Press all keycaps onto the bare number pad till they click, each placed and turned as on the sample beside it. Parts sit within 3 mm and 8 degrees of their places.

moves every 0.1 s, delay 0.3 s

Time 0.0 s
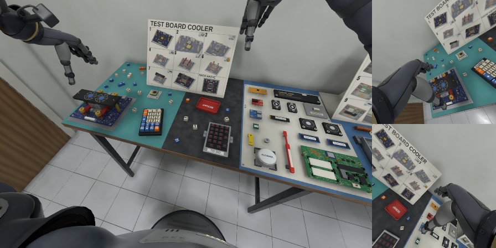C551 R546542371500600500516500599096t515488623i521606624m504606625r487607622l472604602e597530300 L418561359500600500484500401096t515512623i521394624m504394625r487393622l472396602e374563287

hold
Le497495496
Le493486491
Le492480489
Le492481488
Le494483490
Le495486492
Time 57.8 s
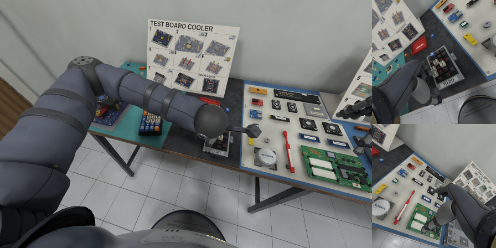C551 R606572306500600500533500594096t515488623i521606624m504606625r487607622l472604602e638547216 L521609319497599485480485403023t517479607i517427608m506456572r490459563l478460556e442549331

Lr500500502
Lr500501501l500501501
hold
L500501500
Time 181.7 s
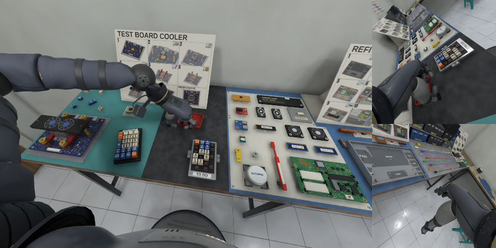C551 R675580221500600500592500538096t515488623i521606624m504606625r487607622l472604602e595547157 L493604334500600500401500515014t517474606i518434608m507456574r490460566l479461560e399538316

L439500527500506501500t500499500i500499500
L439500527500507501500
L440501526500507501500
L440501526500506501500e496501495
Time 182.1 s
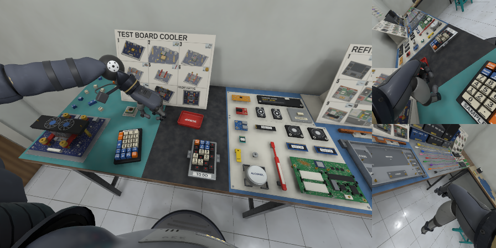C551 R675580221500600500592500538096t515488623i521606624m504606625r487607622l472604602e595547157 L466605346500600500403500523012t518472606i518435607m506456574r490460566l479461559e386543305

L439500526500506501500
L439499527500506501500
L440501527500506501500
L441503527500506501500e514503515
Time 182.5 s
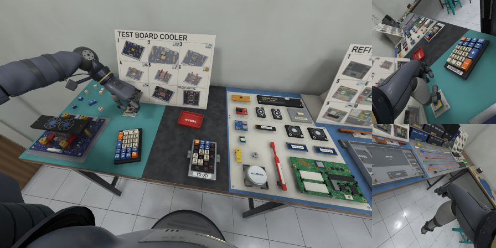C551 R676580221500600500592500538096t515488623i521606624m504606625r487607622l472604602e595547157 L440605357500600500405500532012t517472606i518434607m506456574r490460566l479461560e381546300

L448506523500506501500e518503520
L458508519500505502500e521503521
L470510514500504502500
L481510510
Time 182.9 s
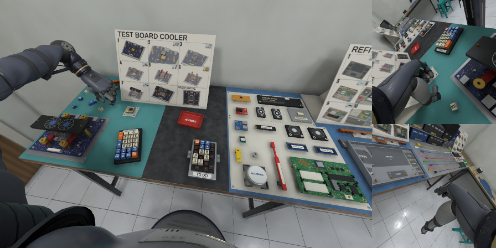C551 R676580221500600500592500538096t515488623i521606624m504606625r487607622l472604602e595547157 L414605368501600500408501540012t517472606i518434607m506456574r490460566l479461560e385547304

L492507505
L498502502
hold
hold
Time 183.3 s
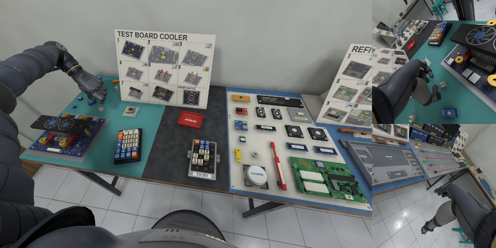C551 R675580221500600500592500538096t515488623i521606624m504606625r487607622l472604602e595547157 L403609373500600500410500544012t517472606i518434607m506456574r490460566l479461560e392550312

hold
hold
hold
hold
